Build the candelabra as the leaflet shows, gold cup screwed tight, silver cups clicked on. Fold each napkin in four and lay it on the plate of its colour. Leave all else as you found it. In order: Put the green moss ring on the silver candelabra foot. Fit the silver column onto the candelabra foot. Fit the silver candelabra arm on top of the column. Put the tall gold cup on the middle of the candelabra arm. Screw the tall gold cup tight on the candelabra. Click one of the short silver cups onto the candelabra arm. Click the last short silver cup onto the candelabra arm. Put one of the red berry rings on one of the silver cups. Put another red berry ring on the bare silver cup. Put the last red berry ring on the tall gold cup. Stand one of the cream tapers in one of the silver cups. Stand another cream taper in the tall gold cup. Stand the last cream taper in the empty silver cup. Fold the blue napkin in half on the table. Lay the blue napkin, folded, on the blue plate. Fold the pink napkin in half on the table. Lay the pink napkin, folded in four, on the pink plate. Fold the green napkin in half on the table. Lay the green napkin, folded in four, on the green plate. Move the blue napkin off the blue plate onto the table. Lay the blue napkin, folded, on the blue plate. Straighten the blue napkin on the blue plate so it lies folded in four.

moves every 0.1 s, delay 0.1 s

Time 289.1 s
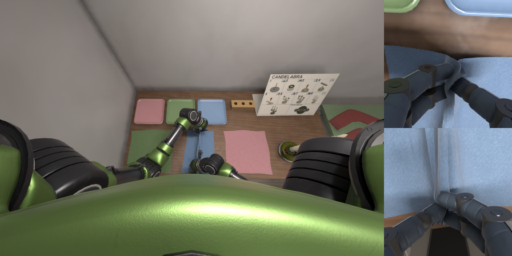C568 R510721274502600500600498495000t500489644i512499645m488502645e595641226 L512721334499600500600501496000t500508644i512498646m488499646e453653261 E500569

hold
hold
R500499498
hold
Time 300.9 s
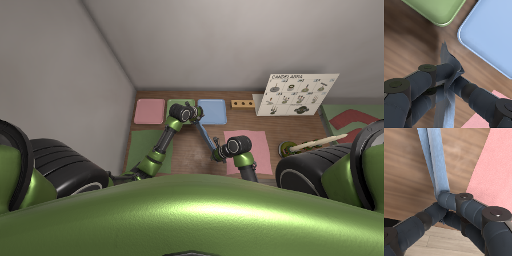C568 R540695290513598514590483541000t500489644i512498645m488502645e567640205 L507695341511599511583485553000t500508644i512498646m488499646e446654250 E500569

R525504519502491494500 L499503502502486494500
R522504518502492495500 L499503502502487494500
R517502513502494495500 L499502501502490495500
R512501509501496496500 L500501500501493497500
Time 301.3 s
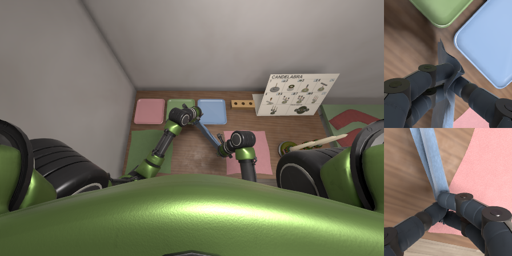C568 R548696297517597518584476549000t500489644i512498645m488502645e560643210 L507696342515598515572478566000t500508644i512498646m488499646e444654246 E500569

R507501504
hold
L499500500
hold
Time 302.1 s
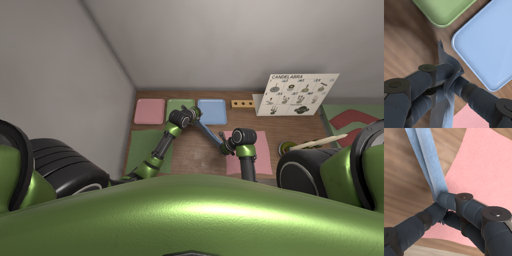C568 R551697300519596520582473551000t500489644i512498645m488502645e559645212 L507696342517597517568476570000t500508644i512498646m488499646e444653245 E500569

hold
hold
hold
hold
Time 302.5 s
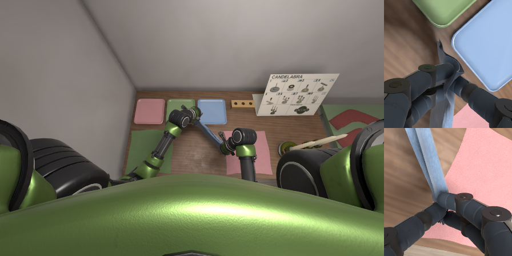C568 R551697300519596520582473551000t500489644i512498645m488502645e559645212 L507696342517597517568476570000t500508644i512498646m488499646e444653245 E500569

hold
hold
hold
hold
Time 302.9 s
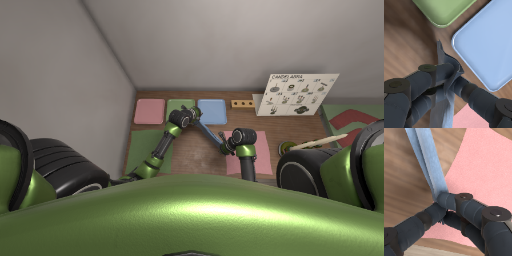C568 R551697300519596520581473551000t500489644i512498645m488502645e559645212 L507696342517597517568476570000t500508644i512498646m488499646e444653245 E500569

hold
hold
hold
hold
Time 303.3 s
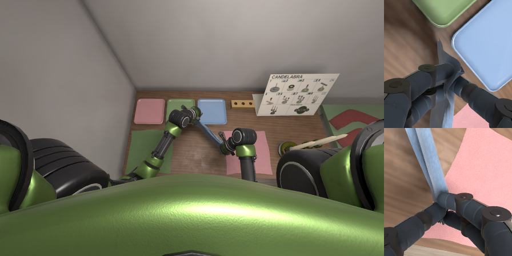C568 R551697300519596520581473551000t500489644i512498645m488502645e559645212 L507696342517597517568476570000t500508644i512498646m488499646e444653245 E500569

hold
hold
hold
hold
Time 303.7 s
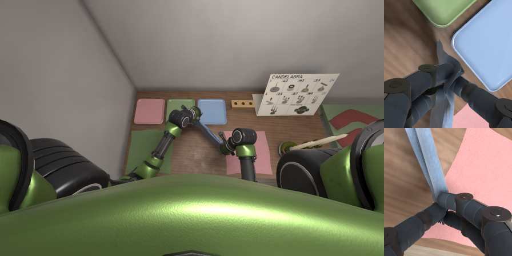C568 R551697300519596520581473551000t500489644i512498645m488502645e559645212 L507696342517597517568476570000t500508644i512498646m488499646e444653245 E500569

hold
hold
hold
hold
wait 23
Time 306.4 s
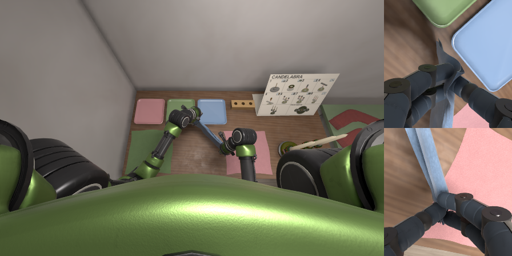C568 R551697300519596520581473551000t500489644i512498645m488502645e559645212 L507696342517597517568476570000t500508644i512498646m488499646e444653245 E500569

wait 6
R499501497 L498501498
R498502495 L497502497
R495504492 L494505494
R492507490 L491507491
R489509487 L488509488
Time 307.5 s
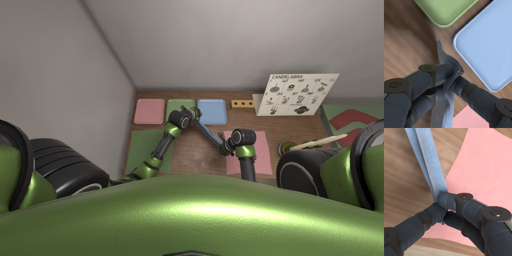C568 R550697299519596520581473551000t500489644i512498645m488502645e560644211 L506697342517597517568476570000t500508644i512498646m488499646e443653244 E500569

R487511485 L486511486
R486513483 L485513485
R486514484500499500500 L485513486
R487515484 L485515486
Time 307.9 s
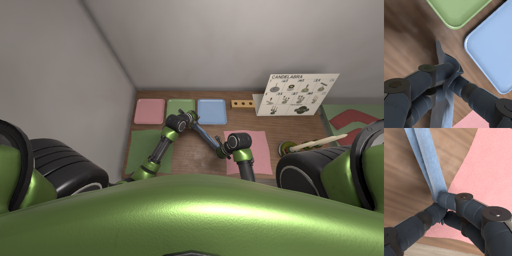C568 R546701295520596520581473551000t500489644i512498645m488502645e564642209 L502700338517597517568476570000t500508644i512498646m488499646e441653240 E500569

R487515485499498500500 L485515486
R488516485499497500500 L486517486
R488517485 L486517487
R488517485499497499500 L486517487
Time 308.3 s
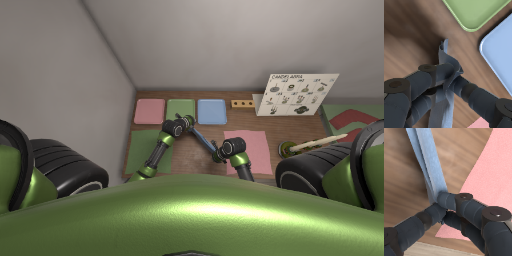C568 R542705291519596520580473553000t500489644i512498645m488502645e571641207 L498705333517597517568476570000t500508644i512498646m488499646e438652234 E500569

R488517485 L487517487
R488517485499497499500 L487517487
R488517486 L487517488
R488517486499497500500 L486517487
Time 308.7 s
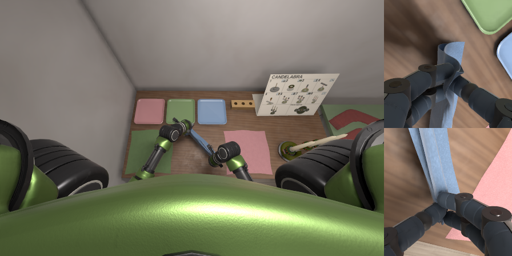C568 R538711287520596520579473555000t500489644i512498645m488502645e578640209 L494711329517597517568476570000t500508644i512498646m488499646e437651229 E500569

R488517486499497500500 L486517487
R488517485499497500500 L486517487
R488517485500497500500 L486517487
R488517485499497499500 L487517488
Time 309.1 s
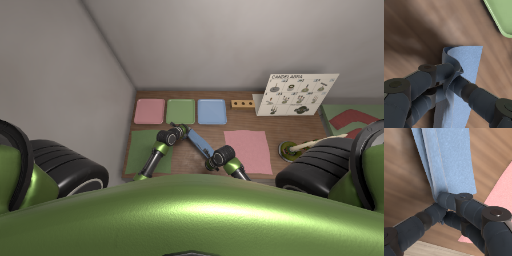C568 R534716283519596520577473558000t500489644i512498645m488502645e584640213 L490716325517597517568476570000t500508644i512498646m488499646e436650225 E500569

R488517486 L487517488
R488517486499497499500 L487517488
R488517486 L486517488
R489516486499497500500 L487516488
